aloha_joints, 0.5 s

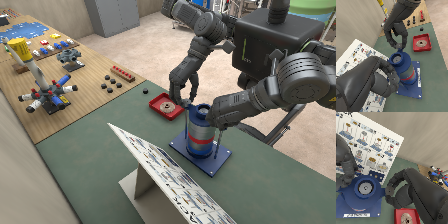R joints 126 11 -96 91 -102 78 -87, 544 64 201, 2 17 -99, 99 -11 0, 20, tips 13 27 124, 24 62 125, 6 61 125, -10 42 56, -22 42 51. L joints 117 57 -87 97 113 -69 -1, 514 200 201, -12 -13 -98, -69 72 -1, 20, tips 16 -27 124, 24 -62 126, 5 -60 125, -10 -42 56, -22 -41 51. Torso joints 177. Camera 818 417 583, -36 -63 -69, -84 54 -5
[2.042, 0.999, -1.519, 1.701, 1.970, -1.203, -0.021, 0.21, 0.016, -0.027, 0.124, 0.024, -0.062, 0.126, 0.005, -0.060, 0.125, -0.010, -0.042, 0.056, -0.022, -0.041, 0.051, 2.196, 0.194, -1.670, 1.591, -1.776, 1.369, -1.527, 0.21, 0.013, 0.027, 0.124, 0.024, 0.062, 0.125, 0.006, 0.061, 0.125, -0.010, 0.042, 0.056, -0.022, 0.042, 0.051, 0.177]

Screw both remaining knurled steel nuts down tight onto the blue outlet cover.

[2.041, 0.997, -1.517, 1.700, 1.976, -1.208, -0.029, 0.22, 0.016, -0.025, 0.124, 0.025, -0.064, 0.126, 0.005, -0.062, 0.125, -0.010, -0.042, 0.056, -0.022, -0.042, 0.050, 2.197, 0.192, -1.671, 1.588, -1.776, 1.373, -1.522, 0.21, 0.013, 0.026, 0.124, 0.024, 0.063, 0.126, 0.006, 0.062, 0.125, -0.010, 0.042, 0.056, -0.021, 0.041, 0.052, 0.177]
